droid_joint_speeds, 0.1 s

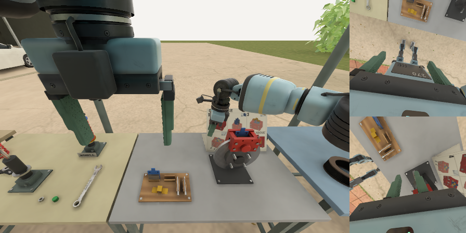R joints 119 24 -108 67 -70 78 -35, 604 -165 316, 4 12 -99, 96 -27 1, 35. L joints 151 26 -86 108 -44 98 -93, 290 71 561, 0 0 -100, 0 -100 0, 110. Torso joints 481. Base. Camera 149 0 684, 84 0 -54, 0 -100 0

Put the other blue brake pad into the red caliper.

[-0.27, -0.34, 0.08, -0.24, -0.13, 0.06, -1.27, 0.66, 0.00, 0.00, 0.00, 0.00, 0.00, 0.00, 0.00, 0.00, 0.000, 0.000, 0.000, 0.00]
